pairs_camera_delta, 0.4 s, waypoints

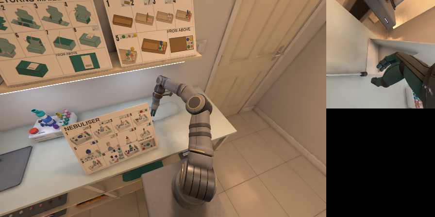R -64 26 809, -23 56 80, -29 75 -60, 29, tips 13 18 105, 20 60 105, 6 60 105. Base. Head -19 49. Camera 735, 0 -66 -75

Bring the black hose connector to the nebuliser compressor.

position x=-16 y=+36 z=+2 rotation rx=-3.0 ry=-5.8 rz=-18.6 grip=+1 thumb thumb_x=+0 thumb_y=+0 thumb_z=+0 index index_x=+0 index_y=+0 index_z=+0 middle middle_x=+0 middle_y=+0 middle_z=+0
